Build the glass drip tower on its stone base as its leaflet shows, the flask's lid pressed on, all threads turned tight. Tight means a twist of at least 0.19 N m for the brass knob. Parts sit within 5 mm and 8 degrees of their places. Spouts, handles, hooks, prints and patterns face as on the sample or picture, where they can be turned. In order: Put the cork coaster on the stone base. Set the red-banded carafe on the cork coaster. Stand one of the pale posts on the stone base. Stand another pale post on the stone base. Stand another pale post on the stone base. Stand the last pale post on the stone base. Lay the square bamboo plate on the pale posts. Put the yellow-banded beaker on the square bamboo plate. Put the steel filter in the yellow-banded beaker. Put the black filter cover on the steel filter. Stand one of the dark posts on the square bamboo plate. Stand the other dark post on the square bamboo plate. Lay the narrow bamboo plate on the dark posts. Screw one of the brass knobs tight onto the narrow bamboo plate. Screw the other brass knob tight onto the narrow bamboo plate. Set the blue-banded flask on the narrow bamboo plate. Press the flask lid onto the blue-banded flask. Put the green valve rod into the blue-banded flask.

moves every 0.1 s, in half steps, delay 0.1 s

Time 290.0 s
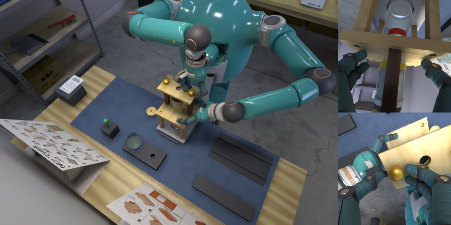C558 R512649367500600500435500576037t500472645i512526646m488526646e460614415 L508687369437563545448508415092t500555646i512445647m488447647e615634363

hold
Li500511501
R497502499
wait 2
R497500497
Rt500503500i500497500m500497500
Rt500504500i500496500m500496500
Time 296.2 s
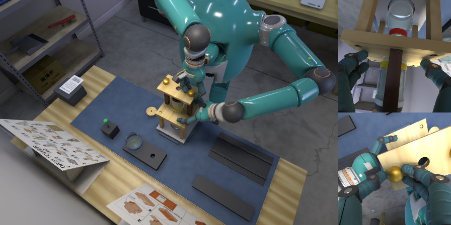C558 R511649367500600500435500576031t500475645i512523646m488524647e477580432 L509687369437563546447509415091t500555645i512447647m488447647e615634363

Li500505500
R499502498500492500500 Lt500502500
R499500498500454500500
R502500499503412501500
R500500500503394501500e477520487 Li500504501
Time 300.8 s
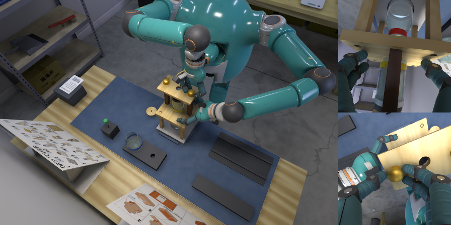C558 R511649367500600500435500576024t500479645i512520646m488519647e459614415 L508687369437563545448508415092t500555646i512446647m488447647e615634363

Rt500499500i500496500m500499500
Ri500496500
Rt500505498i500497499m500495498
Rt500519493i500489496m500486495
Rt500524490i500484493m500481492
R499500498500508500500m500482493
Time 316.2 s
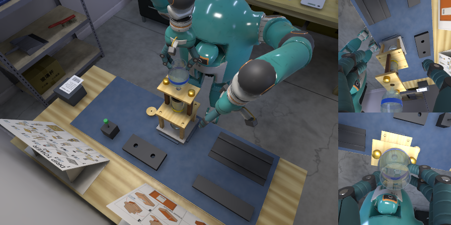C558 R500622375499600500404499529041t500470645i512529646m488529647e466578439 L529637332486597521418501443100t500559646i512442647m488442647e585605371

R500512500
R500520500
R500526500
R500524500
R500518500m500480494
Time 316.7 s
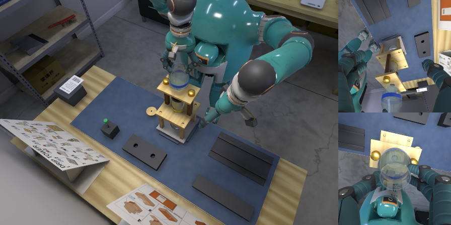C558 R500628375499600500404499529041t500470645i512529646m488529647e464579439 L529637332486597521418501443100t500559646i512442647m488442647e585605371

R500514500
R500512500
hold
hold
hold
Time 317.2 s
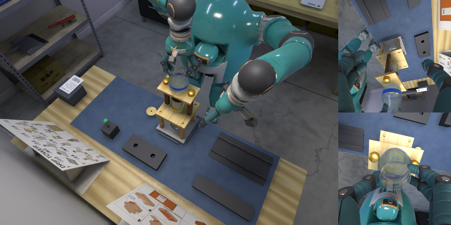C558 R500630375499600500404499529041t500470645i512529646m488529647e464579439 L529637332486597521418501443100t500559646i512442647m488442647e585605371

Rt500512497i500490498m500490498
Rt500499500i500499500m500499500
Rt500499500i500501500m500501500
R502502499t500498500i500503500m500503500
Rt500497500i500504500m500504500
Rt500493500i500508500m500508500
hold
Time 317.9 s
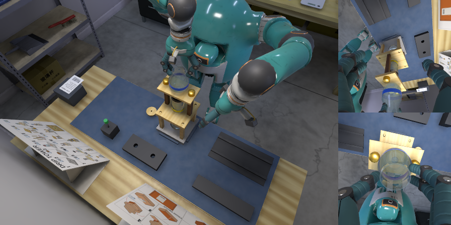C558 R500630375499600500404499529051t500465645i512534647m488533647e464579439 L529637332486597521418501443100t500559646i512442647m488442647e585605371

Ri500505500m500505500
hold
hold
R497492499
R496478493
R487460485
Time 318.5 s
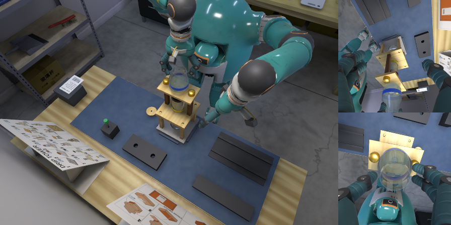C558 R500629374499600500404499529060t500461645i512538647m488538647e464579438 L529637332486597521418501443100t500559646i512442647m488442647e585605371

R474442479
R453450484t500496500i500504500m500504500
R427482501e471500516
R411518517e444502533
R414542526e431508539
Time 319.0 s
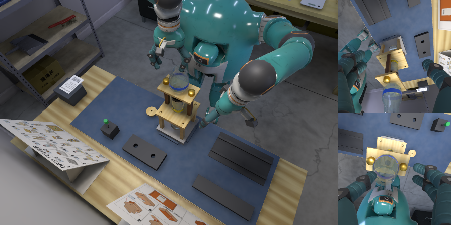C558 R487620372500600500404500529066t500458645i512541647m488541647e460580441 L529636332486597521418500443100t500559646i512442647m488442647e585604372

R423562529e429516540
R432564531
R438574531
R443578531500498500500
R452584528
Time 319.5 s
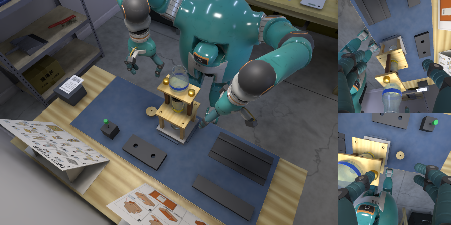C558 R467638380500600500404500529067t500457645i512542647m488542647e441586451 L529637332486597521418501443100t500559646i512442647m488442647e585605371

R462590525e459526524
R471594522e468524517
R483596518e473526507
R494598515e479526499
R502600514499500498500e484526490
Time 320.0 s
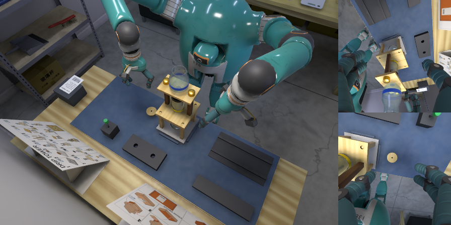C558 R459664386500600500404500528067t500457645i512542647m488542647e433593454 L529636332486597521418500443100t500559646i512442647m488442647e585604372

R510600511
R512600511
R514600510
R514598512e500528468
R516598516e505526465
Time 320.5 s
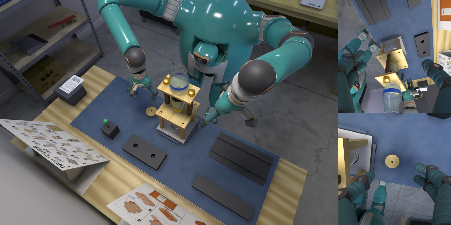C558 R462692389500600500404500528067t500457645i512542647m488542647e431601447 L529637332486597521418501443100t500559646i512442647m488442647e585605371

R518598517
R516590518
R515574514499498498500
R510554511
R504524507
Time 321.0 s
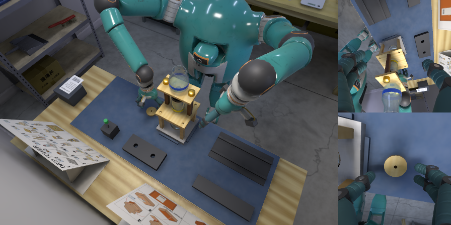C558 R466716393500600500404500528067t500457645i512542647m488542647e431610438 L529637332486597521418501443100t500559646i512442647m488442647e585605371

hold
hold
hold
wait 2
R499498498
hold
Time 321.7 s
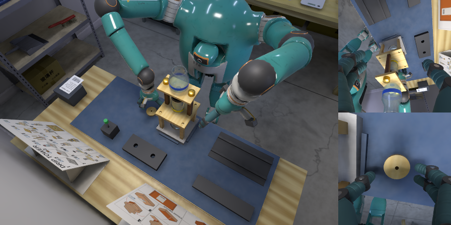C558 R466717394501600500404501528067t500457645i512542647m488542647e431610438 L529637332486597521418501443100t500559646i512442647m488442647e585605371

hold
hold
R496522501
R494542502501502502500
R494540502e508516480
R497526499 L500500500
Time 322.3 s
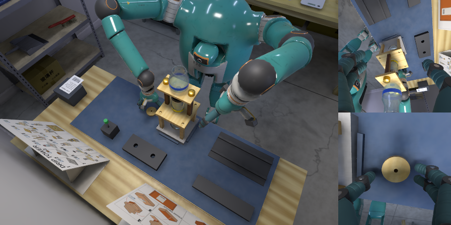C558 R465723394500600500404500529067t500457645i512542647m488542647e432613435 L529637332486597521418501443100t500559646i512442647m488442647e585605371

R500514500
hold
R500500500
Rt500504500i500496500m500496500
Rt500505500i500495500m500495500
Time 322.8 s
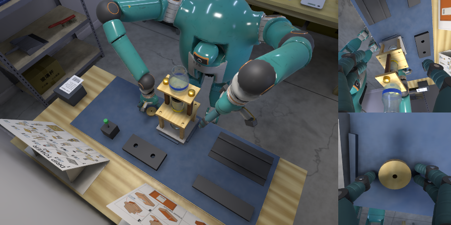C558 R465725394500600500404500529067t500458645i512541647m488541647e433614435 L529637332486597521418501443100t500559646i512442647m488442647e585605371

Rt500505500
Rt500505500i500495500m500495500
Rt500505500i500495500m500495500
Rt500505500i500495500m500495500
Rt500505500i500495500m500495500
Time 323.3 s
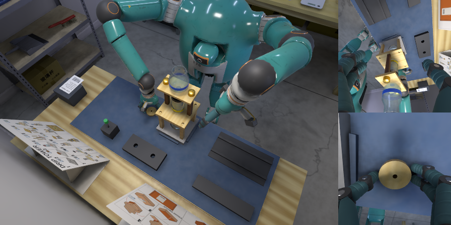C558 R465725394500600500404500529052t500465645i512534647m488534647e433614435 L529637332486597521418501443100t500559646i512442647m488442647e585605371

Rt500505500i500495500m500495500
Rt500499500i500499500m500499500
Rt500512497i500491498m500491498
Rt500524492i500482495m500482495
Rt500534487i500475492m500475492
R500498500t500532488
R501486502i500474493m500475493
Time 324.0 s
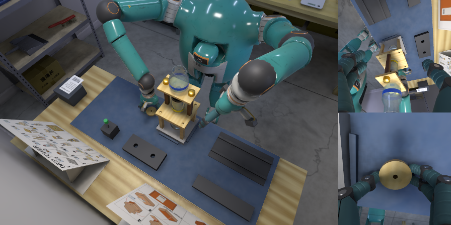C558 R465725394500600500404500529045t500469645i512531646m488531646e433614435 L529637332486597521418501443100t500559646i512442647m488442647e585605371

R501468504
R500444506
R501422508
R501408510
R502402512e496448552
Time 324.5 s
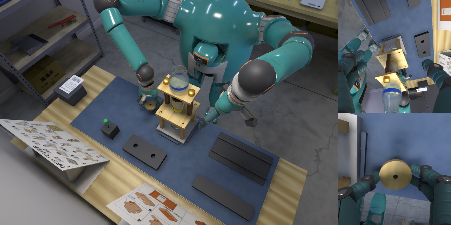C558 R465708396500600500404500529045t500469645i512531646m488531646e430605444 L529637332486597521418501443100t500559646i512442647m488442647e585605371

R504400511
R504400511
R502400512
R501400510
R504400507500502500500e507468540
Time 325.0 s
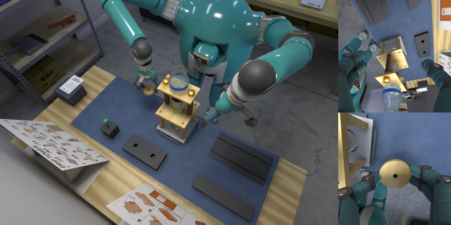C558 R466680399500600500404500528045t500469645i512531646m488531646e429595458 L529637332486597521418501443100t500559646i512442647m488442647e585605371

R506400506e513466534
R512400504
R516402499
R521404493
R527406487
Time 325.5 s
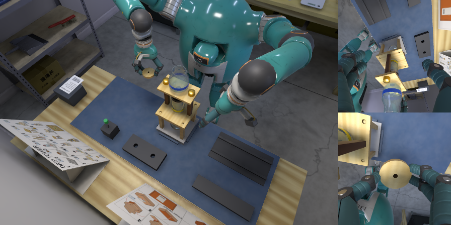C558 R470653400500600500404500529045t500469645i512531646m488531646e433587464 L529637332486597521418501443100t500559646i512442647m488442647e585605371

R537408477
R543414471e536478469
R550420465
R552426460
R557428456
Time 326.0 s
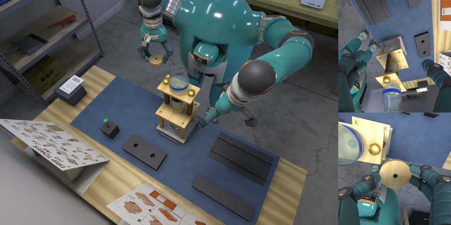C558 R482629392500600500404500528045t500469645i512531646m488531646e445580455 L529637332486597521418501443100t500559646i512442647m488442647e585605371

R557434454
R558450445
R558474439e572496445
R548508447
R534532462
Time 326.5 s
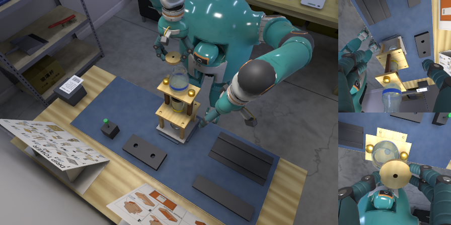C558 R498619377500600500404500528045t500469645i512531646m488531646e463578441 L529637332486597521418501443100t500559646i512442647m488442647e585605371

R517526480
R504510494
R500500500
hold
hold
R500504500501500502500
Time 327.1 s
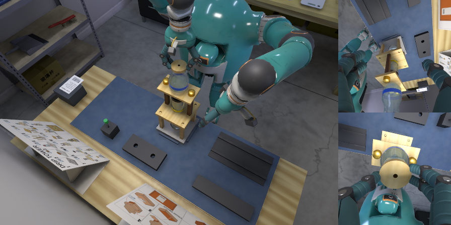C558 R500622375500600500404500528045t500469645i512531646m488531646e465579438 L529637332486597521418501443100t500559646i512442647m488442647e585605371

R502508499501500504500
R502512499
R500514500
R498512501
R500510500
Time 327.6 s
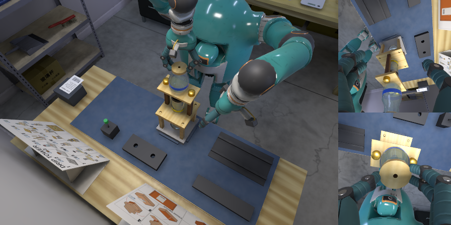C558 R500625375498600501404498528045t500469645i512531646m488531646e465580438 L529637332486597521418501443100t500559646i512442647m488442647e585605371

R500506500
hold
hold
R500506500
R500510500
R500514500
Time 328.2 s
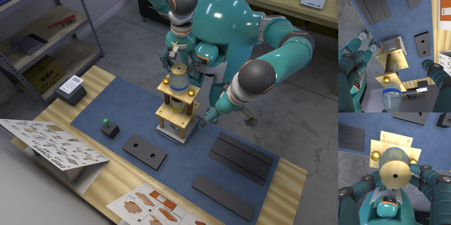C558 R500626375498600500404499528045t500469645i512531646m488531646e464580438 L529637332486597521418501443100t500559646i512442647m488442647e585605371

R500518500
hold
hold
R499510498t500524493i500481495m500480495
R499504498t500508498i500493499m500493499
R500504500t500499500i500501500m500501500
